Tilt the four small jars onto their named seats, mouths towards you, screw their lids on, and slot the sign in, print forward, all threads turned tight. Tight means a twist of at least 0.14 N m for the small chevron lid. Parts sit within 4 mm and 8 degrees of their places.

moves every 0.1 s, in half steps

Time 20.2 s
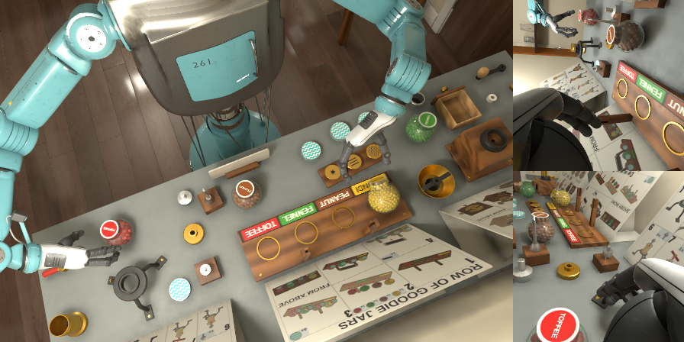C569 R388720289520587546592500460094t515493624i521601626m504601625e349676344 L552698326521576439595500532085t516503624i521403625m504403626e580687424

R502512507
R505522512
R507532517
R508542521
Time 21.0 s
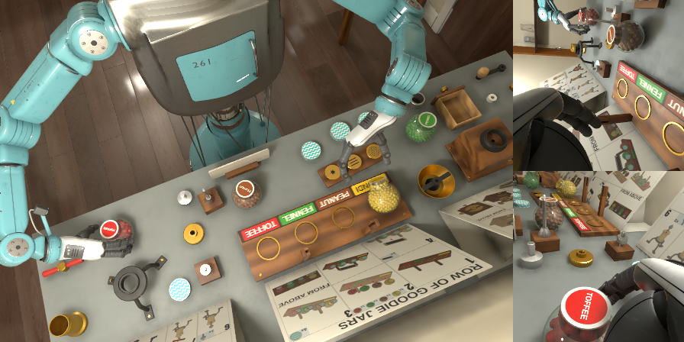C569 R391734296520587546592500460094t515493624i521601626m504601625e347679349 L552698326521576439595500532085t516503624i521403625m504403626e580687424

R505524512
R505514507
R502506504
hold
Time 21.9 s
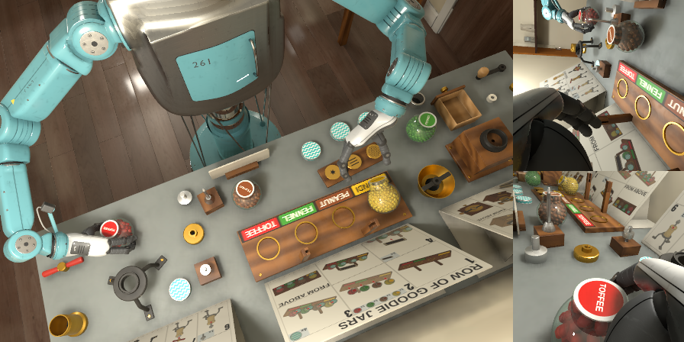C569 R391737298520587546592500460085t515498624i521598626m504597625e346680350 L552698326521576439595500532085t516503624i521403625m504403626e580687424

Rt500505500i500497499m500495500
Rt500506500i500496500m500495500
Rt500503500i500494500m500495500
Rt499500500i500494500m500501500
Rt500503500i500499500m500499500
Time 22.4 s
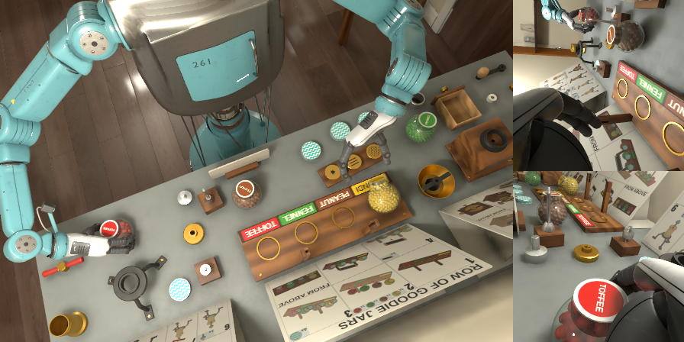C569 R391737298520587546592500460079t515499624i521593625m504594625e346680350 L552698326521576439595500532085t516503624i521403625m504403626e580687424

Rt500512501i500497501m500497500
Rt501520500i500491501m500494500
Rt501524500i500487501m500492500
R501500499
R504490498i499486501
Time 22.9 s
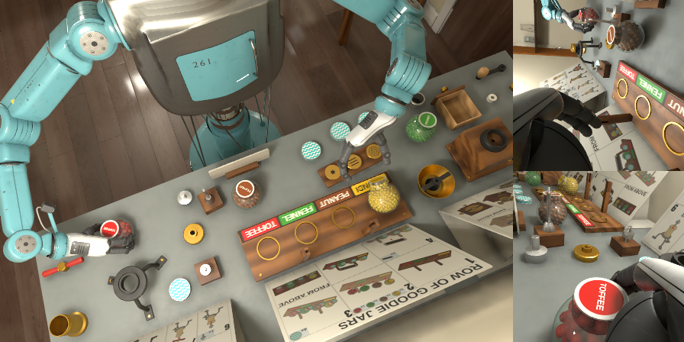C569 R391737298520587546592500460076t516503624i522593626m504594625e346680350 L552698326521576439595500532085t516503624i521403625m504403626e580687424

R507470498
R527454497494498497500m500491499
R561448495487494496500 L500500500
R593452495477490493500
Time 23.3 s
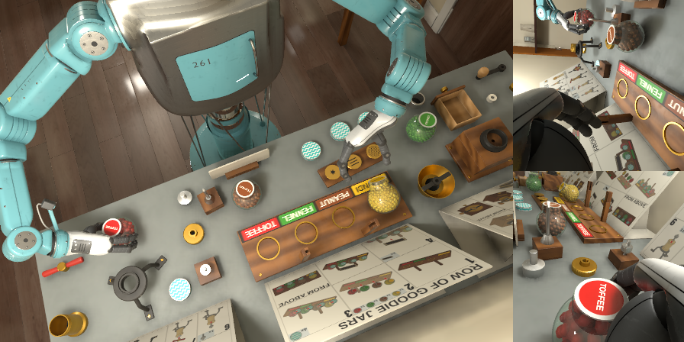C569 R398730297520588542592497462076t515503625i521593626m504594625e345677350 L552698326521576439595500532085t516503624i521403625m504403626e580687424

R614458492466486491500
R623466492457482488500
R628472492454480488500
R628476492456480490500
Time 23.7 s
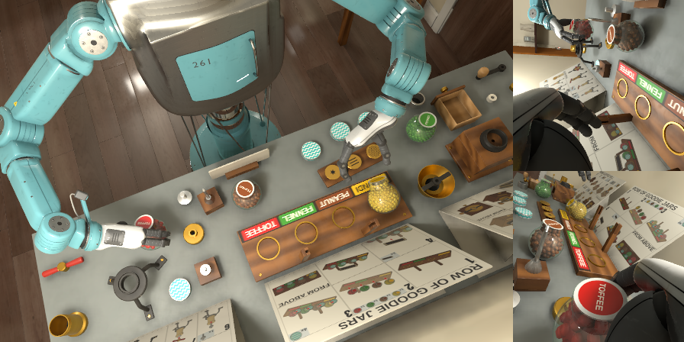C569 R423723295523596519595482476076t515502625i521593626m503593625e349682348 L552698326521576439595500532085t516503624i521403625m504403626e580687424

R628480492456480492500
R628482492454480494500
R630486493453480495500
R630488493453482498500
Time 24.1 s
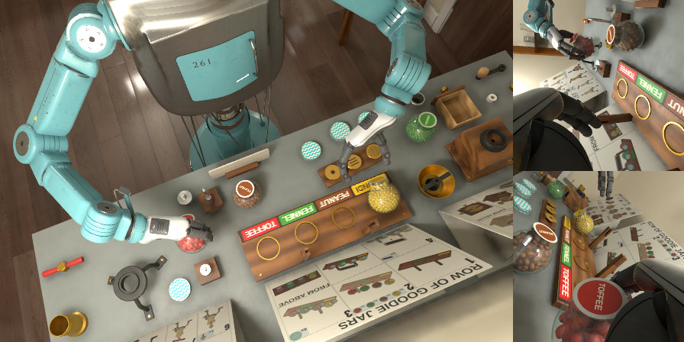C569 R450720292526596491596474498076t515502625i521592626m504593625e362690341 L552698326521576439595500532085t516503624i521403625m504403626e580687424

R630492493455482500500
R631496492453480501500
R631502492455482502500
R621512493460486502500
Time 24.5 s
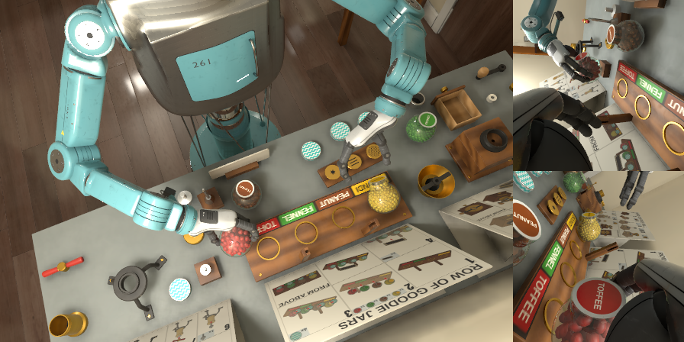C569 R477719290528589465595477519076t516502625i521592626m504593625e381696334 L552698326521577439595500532085t516503624i521403625m504403626e580687424

R603524493472490502500
R572536495485494502500
R534542498493496502500
R508534500
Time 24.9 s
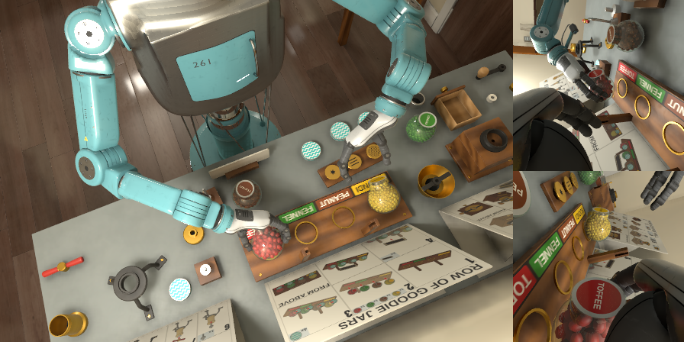C569 R493725289529584454594482527076t516502625i521592626m504593625e394700333 L552698326521577439595500532085t516503624i521403625m504403626e580687424

R497518500
hold
hold
hold
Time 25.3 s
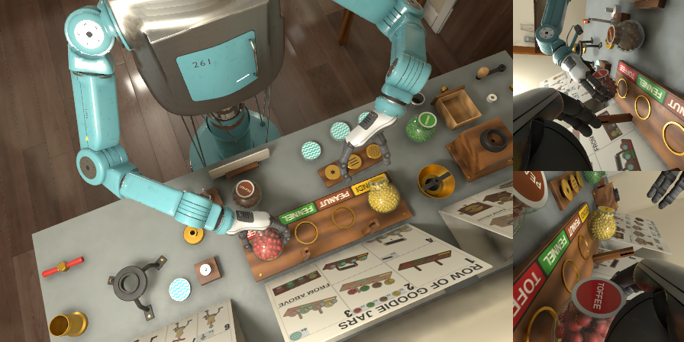C569 R493728289529584454594482528076t516502625i521592626m504593625e394700334 L552698326521576439595500532085t516503624i521403625m504403626e580687424

R500508500503500500500
R500518500506498500500
R500522500t499522499i499487500m501492500
R499520499
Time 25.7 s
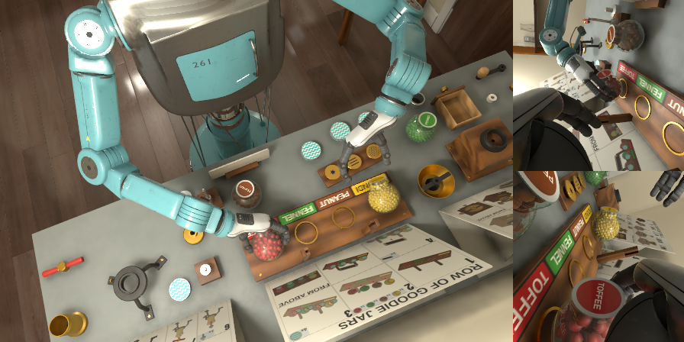C569 R493731289530585457594481528076t516502625i521592626m504593625e394701334 L552698326521576439595500532085t516503624i521403625m504403626e580687424

R500516500501500501500
R500510500
R500504500
R499502501
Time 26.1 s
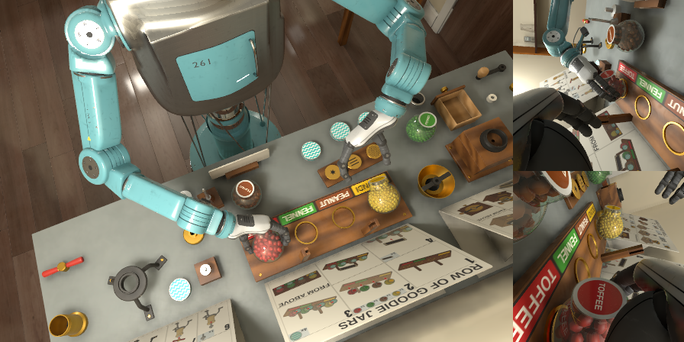C569 R493734288530585457594481528076t516502625i521593626m504593625e395701335 L552698326521576439595500532085t516503624i521403625m504403626e580687424

hold
hold
R500500500
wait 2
Rt500511500i500493500m501496500 L518496489500494503500t499504500i500495500m500496500
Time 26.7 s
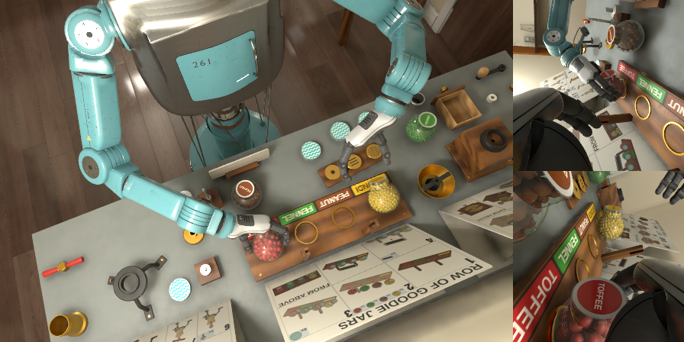C569 R493734289530585457594481528076t515502625i521593626m504594625e395701335 L552698326521577439595500533086t516503624i521403625m504402626e580687424

R500498500t501500500i500500501m500499500 L537492480498488509500
Rt500499500i500501500m500501500 L555488472495472520500t500503500
R500496500t500499500i500501500m500502500 L565488470493456532500
Rt499499500i500502500m500502500 L571488472491440540500
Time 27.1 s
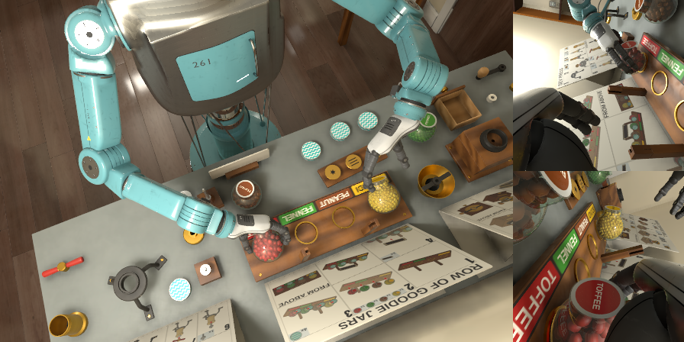C569 R493733289530585457594481528080t516500624i521594626m504595625e395701335 L564695320522578442582517554094t515508624i521398625m504399626e580687424

R499494501t499498500i500503500m500503500 L573490479488430543500
R495486509t499497500 L573492488487426545500
R488474516t500498500 L571492496485426546500
R477456522500502500500t500498500 L568496508484424545500e463554515
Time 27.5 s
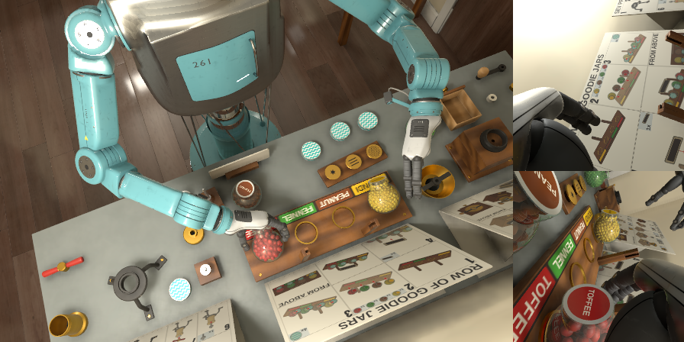C569 R491729291529585457594481528086t515497624i521597626m504598625e393701335 L580694319525581447535544583094t515508624i521398625m504399626e577693429

R466440523500504497500 L566500519484424542500e448566507
R444434512500516492500 L560504535484424539500e435572501
R425436500499528486500 L551506548484422539500
R415440490499536483500 L540512557482420538500
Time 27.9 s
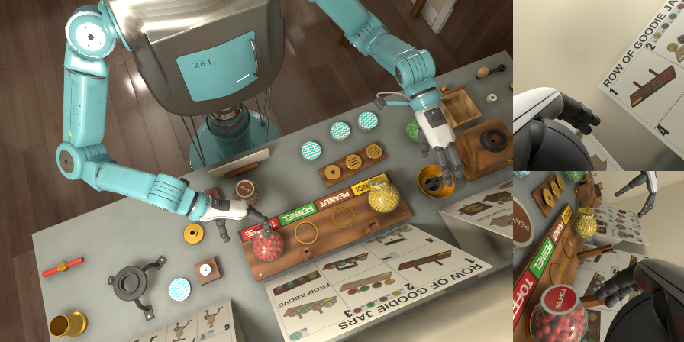C569 R478715292529583452596475514087t515496624i521597626m504598625e381700337 L592695327528583451473555579094t515508624i521398625m504399626e564707429

R411442485500538482500 L532514563482420538500
R411446482499538480500 L524518570481420536500
R413448481499536480500 L517518571482420535500
R420454482498530482500 L508522572482418535500e420528469
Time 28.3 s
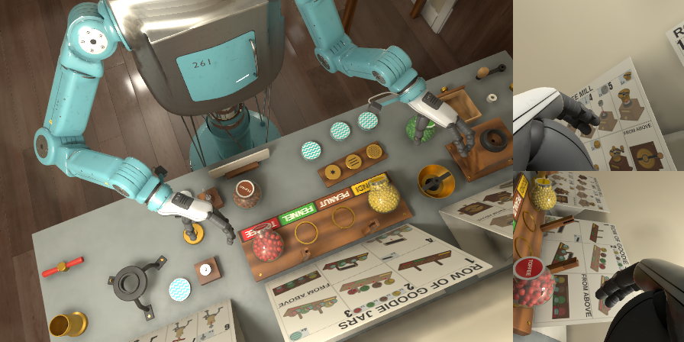C569 R460704288527579445591461489087t515496624i521597626m504598625e366698345 L596699341532584457423550541094t515508624i521398625m504399626e544719424

R433460485498526485500 L504522571481418534500e455514484
R451470488499518489500 L501522571479418532500e480506493
R466480491 L498524571478418531500e491502489
R481490494 L495526571477418528500e483502480
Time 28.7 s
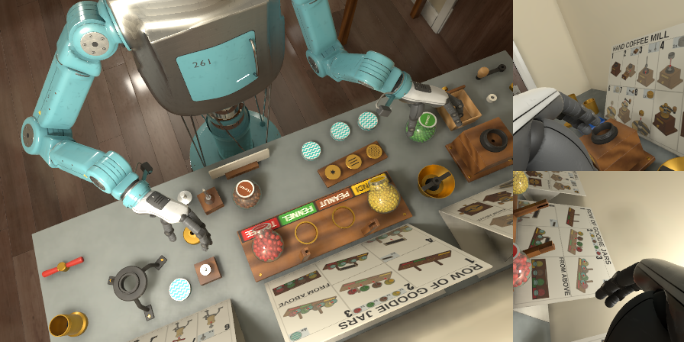C569 R450698286526577442587455480087t515496624i521597626m504598625e358696351 L596704356536585462407531483094t515508624i521398625m504399626e538721421

R493498499500502500500 L494526570477418528500e467502465
R500500500 L491530570476420527500
L490536571477422525500e442502456
L491544567481434521500
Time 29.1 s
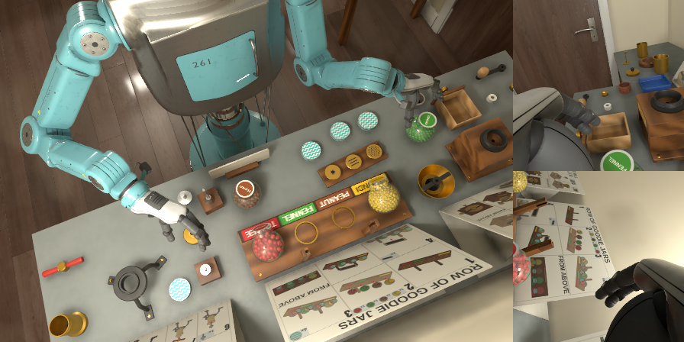C569 R450698286526577442587455479087t515496624i521597626m504598625e357696351 L595711371539586468428507431094t515508624i521398625m504399626e529721414

L493550558487452515500
L503550535492474509500
L510540509497488503500
L508522497
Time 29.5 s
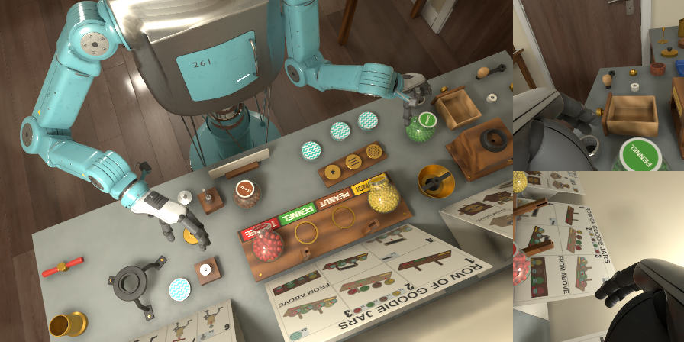C569 R450698286526577441587455479087t515496624i521597626m504598625e357696351 L596720377540587470441500420094t515508624i521398625m504399626e523722415

L503508497500500500500
hold
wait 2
R500500500
hold
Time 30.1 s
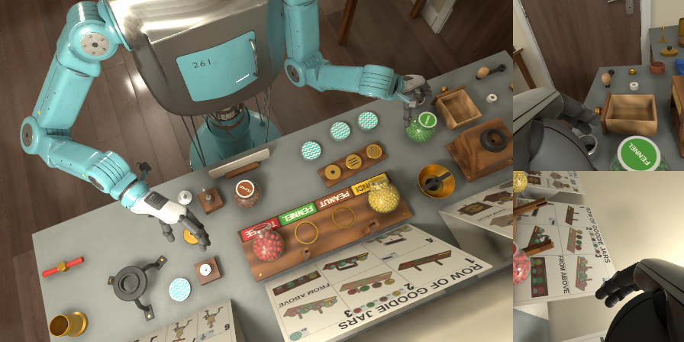C569 R450698286526577442587455479087t515496624i521597626m504598625e357696351 L596721376540587470440500420094t515508624i521398625m504399626e522723415

L503508497
L508518494
L512528489
L515534486
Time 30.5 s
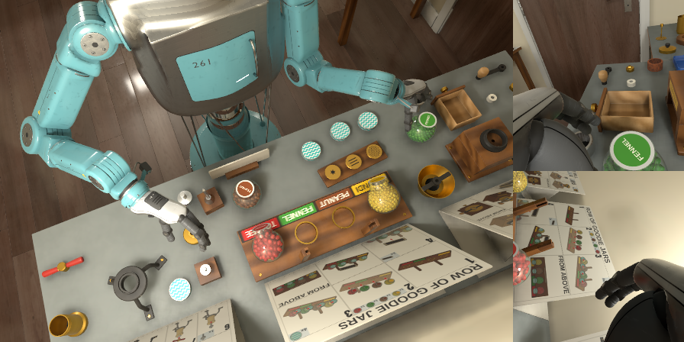C569 R450698286526577442587455479087t515496624i521597626m504598625e357696351 L598725375540587470440500420094t515508624i521398625m504399626e522723415

L519542485
L520546483
L519544485
L518536486500500500500e510500504
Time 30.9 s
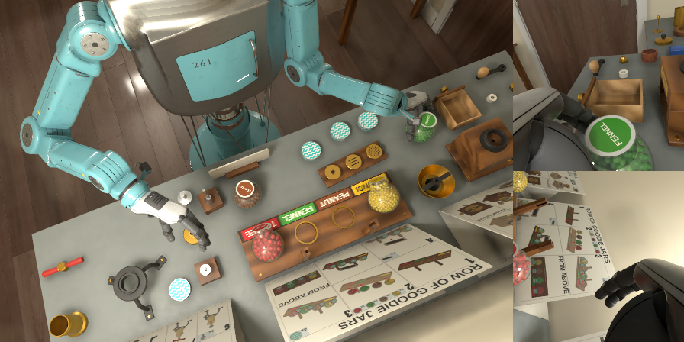C569 R450698286526577442587455479087t515496624i521597626m504598625e357696351 L602734372540587470440500420094t515508624i521398625m504399626e522723415

L514526491
L508518494
L505510497
L501504499
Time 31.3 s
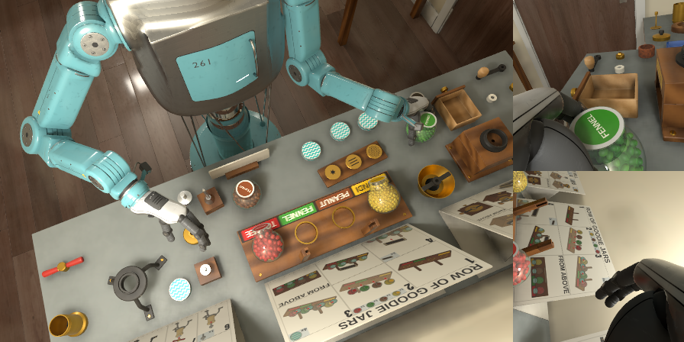C569 R450698286526577442587455479087t515496624i521597626m504598625e357696351 L604737370540587470440500420094t515508624i521398625m504399626e524723416

L500500500
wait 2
Lt500496500i500505500m500504500
hold
Lt500496500i500504500m500504500
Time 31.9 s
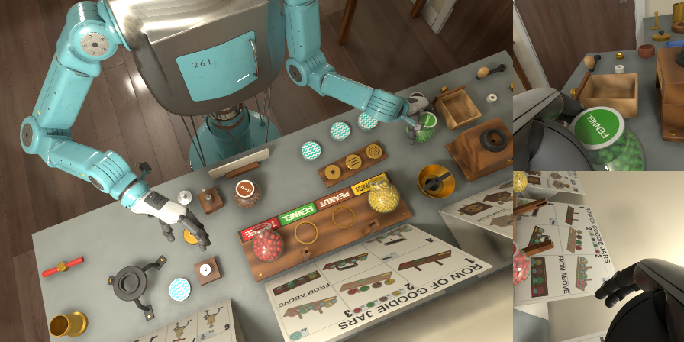C569 R450698286526577442587455479087t515496624i521597626m504598625e357696351 L604737370540587470440500420087t515504625i521403626m504402626e524723416

Lt500496500i500504500m500504500
Lt500496500i500504500m500505500
Lt500497500i500504500m500505500
Lt500502500i500499500m500505500
Lt500494501i500504501m500501500
Lt500485501i499509501m500503500
Lt500478500i499513500m500505499
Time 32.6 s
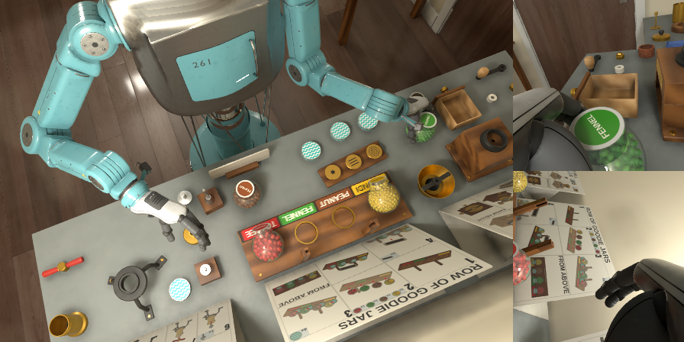C569 R450698286526577442587455479087t515496624i521597626m504598625e357696351 L604737370540587470440500420077t515499625i521407626m504407626e524723416

L499488499
L499468499t501480500m500507500
L488446489504510496500t502481500i500513501
L469430475511526491500
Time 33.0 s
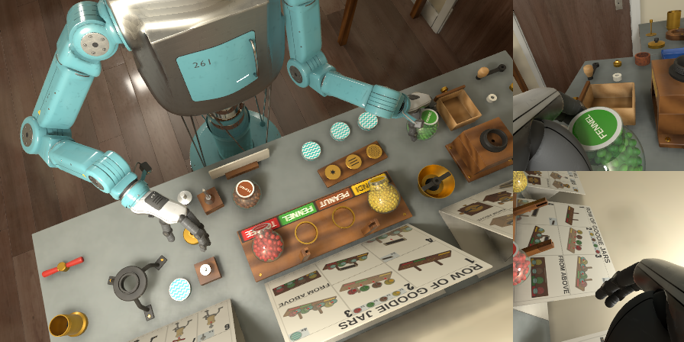C569 R450698286526577442587455479087t515496624i521597626m504598625e357696351 L602730369540587470436503423076t515498625i521407626m503407625e524722414

L453428463518544486500e507502517
L444438455525562482500
L441450452530574476500e534506558
L439458451530578473500e543504563
